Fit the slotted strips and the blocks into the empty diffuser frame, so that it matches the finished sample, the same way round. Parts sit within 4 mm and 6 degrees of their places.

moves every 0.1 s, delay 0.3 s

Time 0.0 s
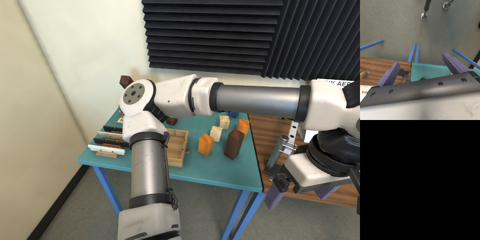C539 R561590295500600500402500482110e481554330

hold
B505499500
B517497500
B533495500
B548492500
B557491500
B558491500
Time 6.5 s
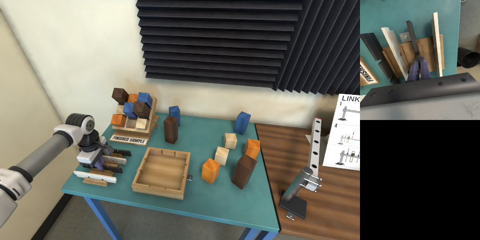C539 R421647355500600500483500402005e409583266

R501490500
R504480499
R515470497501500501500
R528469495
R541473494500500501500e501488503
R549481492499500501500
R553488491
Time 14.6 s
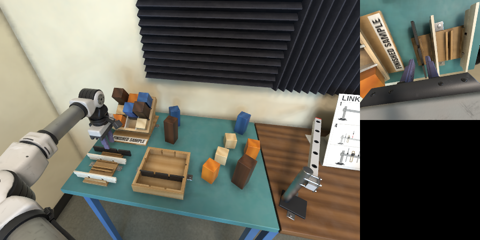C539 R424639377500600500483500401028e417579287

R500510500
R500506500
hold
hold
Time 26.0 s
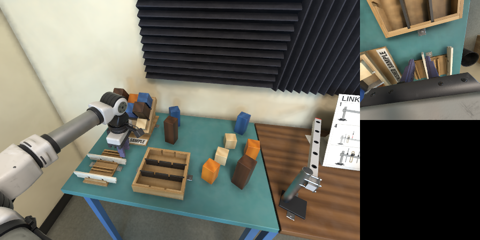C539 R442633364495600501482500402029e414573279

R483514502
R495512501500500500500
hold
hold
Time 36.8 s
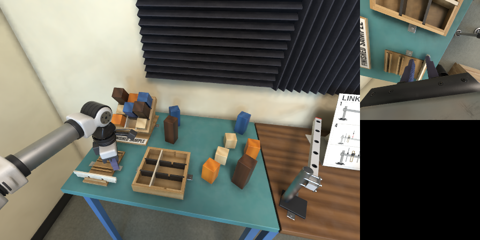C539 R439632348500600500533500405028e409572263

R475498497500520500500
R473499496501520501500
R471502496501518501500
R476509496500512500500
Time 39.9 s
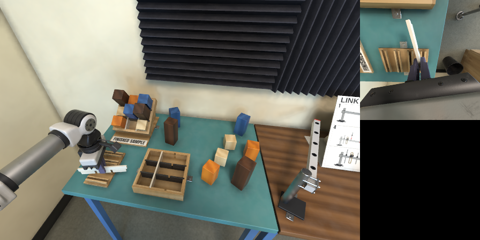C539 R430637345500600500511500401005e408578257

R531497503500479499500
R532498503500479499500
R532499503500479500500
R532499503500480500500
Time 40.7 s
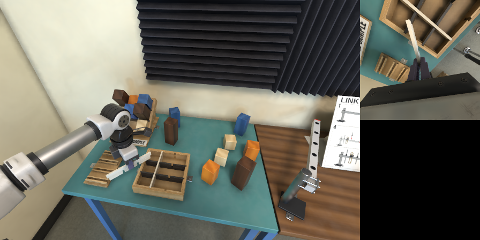C539 R455634348499600500563500423005e410574269

R531500502500480500500
R531500502500479500500
R531501503499479500500
R532501503499480500500
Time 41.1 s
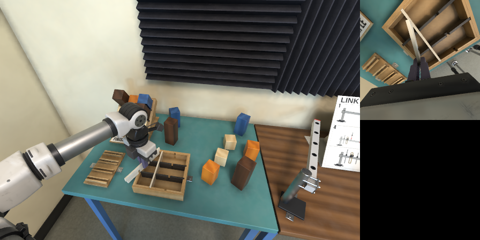C539 R468634349499600500583501444005e413573276

R536503503500481500500
R537505503500483499500
R529511503500489499500
R516516502500495500500
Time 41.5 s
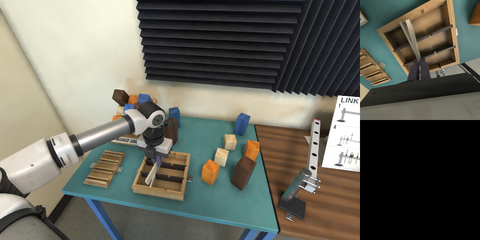C539 R482635350499600500596501473005e418571288

R506513501
R502505500
hold
hold
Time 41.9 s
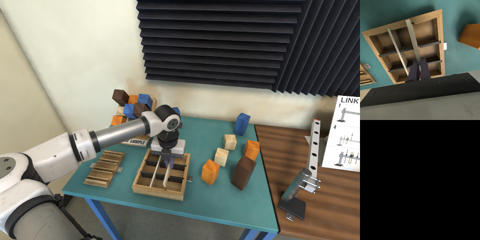C539 R490640351499600500598501483005e421573294

hold
R500500500
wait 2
R500505500499500500500e501505501
R500510500498500500500e502509503
R499512500
R498510500498500500500
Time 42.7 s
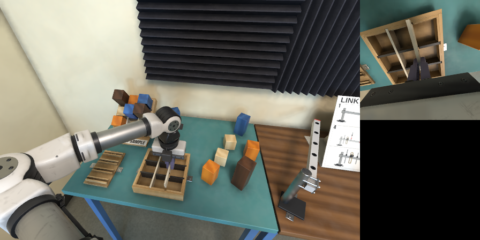C539 R491640351499600500598501482005e421573294

R498508500
R500506500
R503503500
R504503499
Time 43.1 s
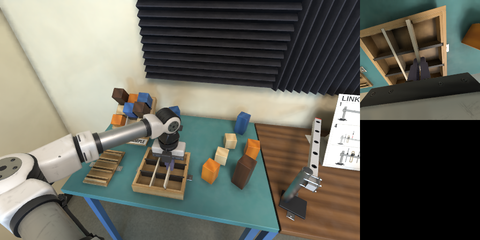C539 R490642351499600497598500482005e422575295

R503504500500500500500
R501504502502500500500
R498503502
R496503502
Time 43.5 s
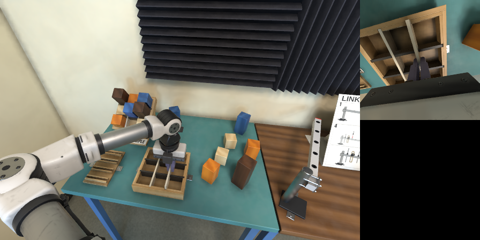C539 R491644351499600497599500483005e422575295

R498505501501500500500
R501506500502500500500
R502504500
hold
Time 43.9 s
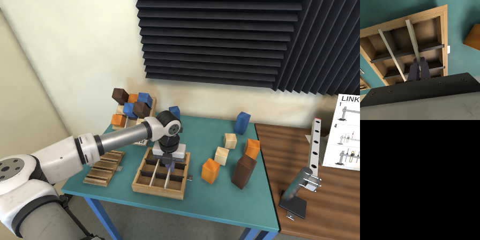C539 R490644351499600498598500483005e422576295

hold
R500502500
R499504500
R499506500
R499505500
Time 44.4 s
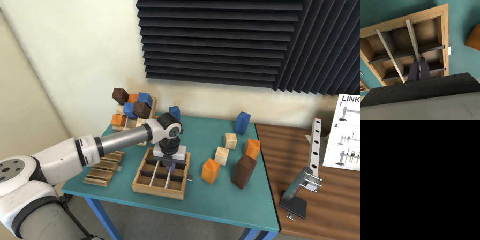C539 R491646351499600500598501483005e422576295

hold
hold
hold
hold
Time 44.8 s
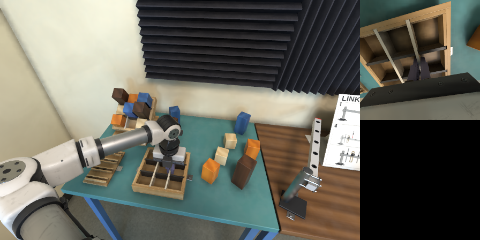C539 R490648351499600500598501483005e421577294

R500501500500500500515
hold
hold
hold
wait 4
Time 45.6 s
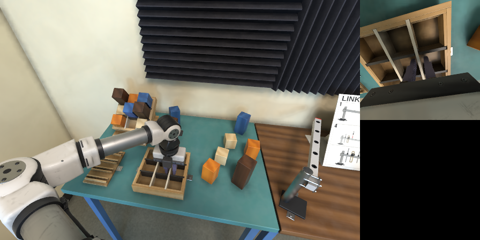C539 R490648351499600500598501483020e422577294

R500490500
R501479500500500500540
R506467502500501500540
R514462505500502500540
R528465510500504500540
R540473514500506500540
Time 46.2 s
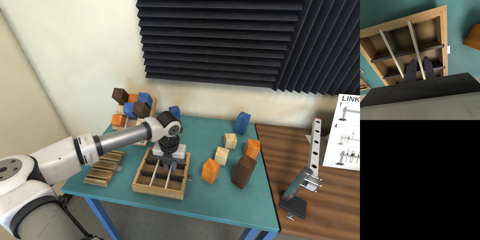C539 R491643351499600500598501483020e421575294

R547483517500507500533
R550489518500507500500
R551493518500506500500
R552496518500506500500
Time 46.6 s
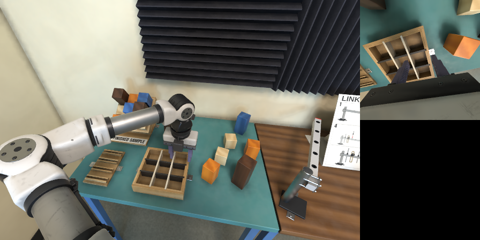C539 R503630356499600500597501476064e428568302

R551498518500507499500e541503531
R551499518501507499500e543506529
R549501517501506499500
R545505515501504500500
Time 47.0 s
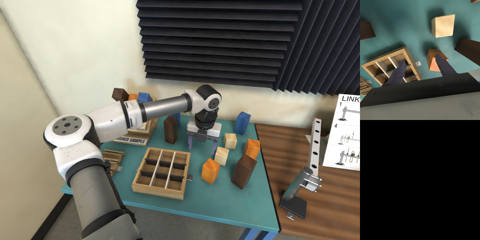C539 R523627363499600499595501468076e443567316

R530511511500502500500
R515515505
R503512502
hold
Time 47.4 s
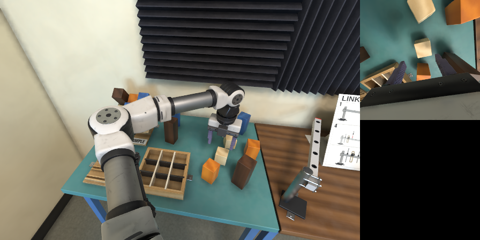C539 R542628369499600500592500461076e460569327

hold
hold
R500500500
hold
hold
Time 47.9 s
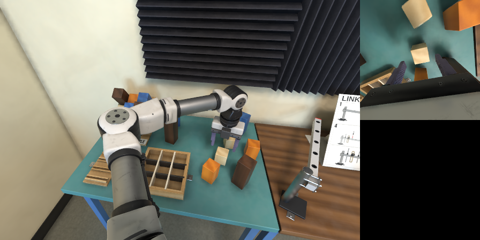C539 R544632370500600500592500461076e464571329

R500511500
R501522499
R501528499
R500525500500500500460
R500517500500500500460
R500509500500500500460
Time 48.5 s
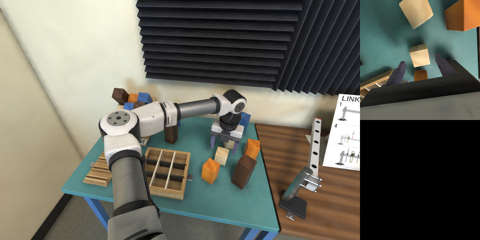C539 R544637370500600500592500461076e464573329

R500503500500500500460
R500501500501500500460
R500500500500500500490
R500500500500500500490
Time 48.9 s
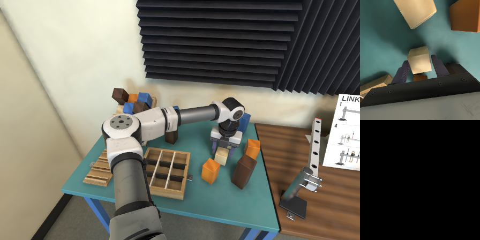C539 R544643370500600500592500461050e464576329

R500500500500500500490
hold
hold
hold
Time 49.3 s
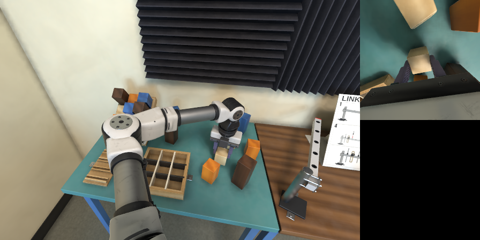C539 R544643370500600500592500461048e464576329

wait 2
R500491500
R499479500
R496465498500498500500
R492456495500497500500
R485453489500495500500
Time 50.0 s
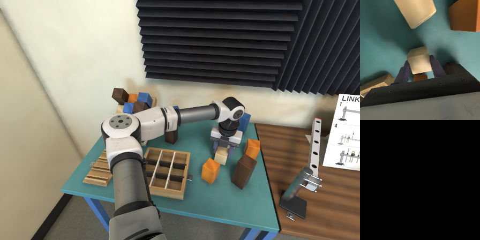C539 R544640370500600500592500461048e464574329

R477457484500495500500
R467467478499495500500
R461477473499495500500
R457489470499495501500e458496472
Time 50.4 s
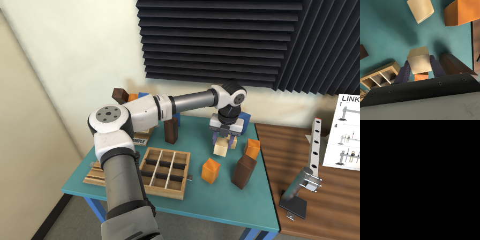C539 R540624367500600501594500466048e460567327

R456498469499495501500
R455505469499495500500
R455508469499495500500
R455511469500495500500
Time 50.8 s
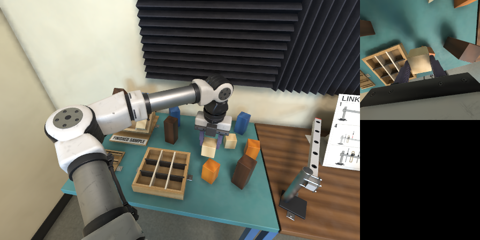C539 R522616355499600500596501473048e442562314

R457514470500495500500
R460520473499496500500
R466524477499497501500
R479525485
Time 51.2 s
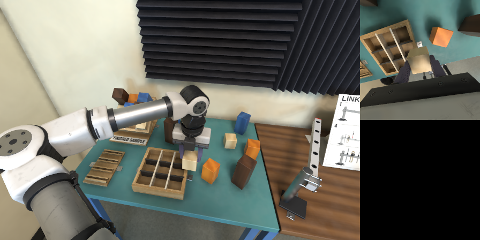C539 R505620343500600501598500480048e426564298

R492522493500499500500
R499514499
hold
hold
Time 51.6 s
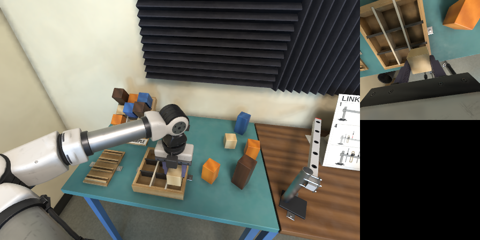C539 R495630336499600500598501482048e419568288

R500499500
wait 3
R500502500
R500505501
R500508501
R500511500
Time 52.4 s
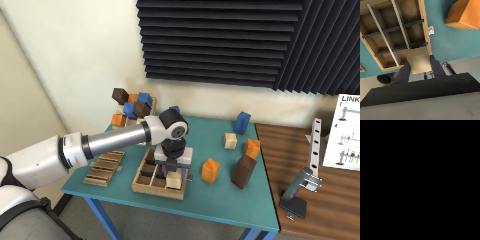C539 R495631336499600500598500483048e419569288

R500515500
R500517500
R500516500e498512500
R500513500
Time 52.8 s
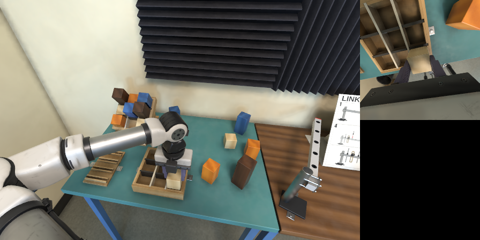C539 R495635336499600500598500483048e419571289

R500508499
R500503500
hold
hold
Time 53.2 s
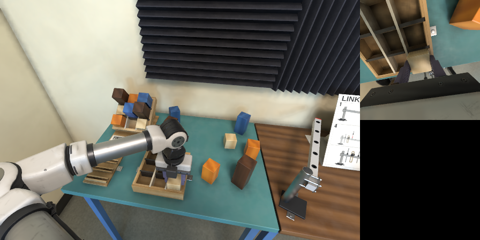C539 R495641336500600500598500483048e418575289

R500501500500500500515
hold
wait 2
R500500500
hold
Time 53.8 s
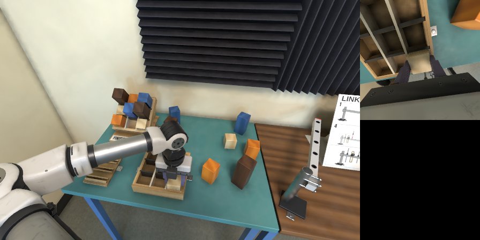C539 R495641336500600500598500483049e418575289

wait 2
R500490500
R501480502500500500513
R509471509
R519470517500499500500
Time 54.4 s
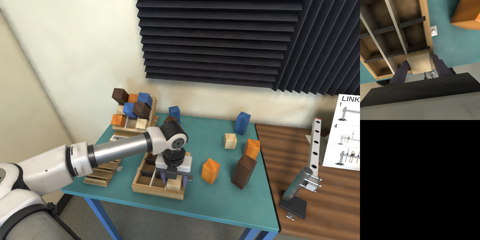C539 R495641336500600500598500483063e418575289

R530476526
R537485533500498500500
R541493537500498500500
R542496537500498500500
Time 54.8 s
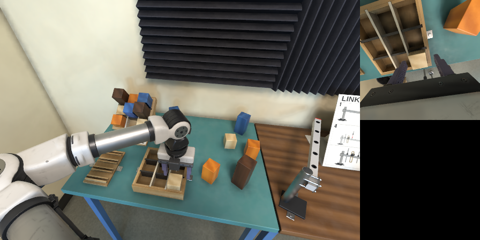C539 R500630341500600500599500483076e424569297

R541498537500498500500
R541498537501498500500
R542499538501498500500
R542499538501498500500
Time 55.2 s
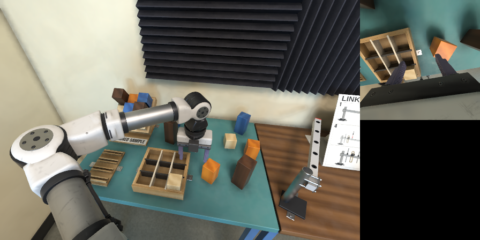C539 R516627355500600499599500486076e439567313

R542500538501498500500
R541500537501498499500
R541501537501498499500
R541502538501498500500
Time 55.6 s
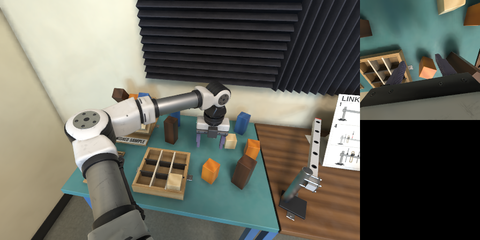C539 R533626370499600499599501489076e458567325

R540504537501498500500
R536506533
R524512523
R512516512
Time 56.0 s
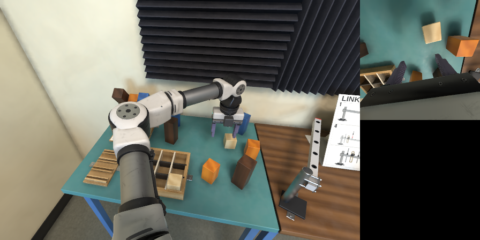C539 R547627382500600499600500491076e473568331

R502513505
hold
hold
hold
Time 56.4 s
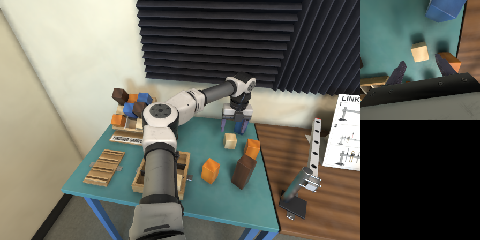C539 R558631392500600499600500492076e488572335

R500501500
hold
hold
hold
R500511499
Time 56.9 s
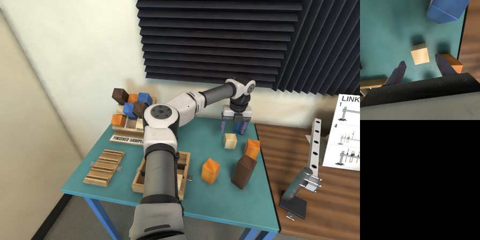C539 R558632392500600500600500492076e488572335

R501522498
R501529498
R501526499500500500460
R500518499500500500460
R500509500501500500460
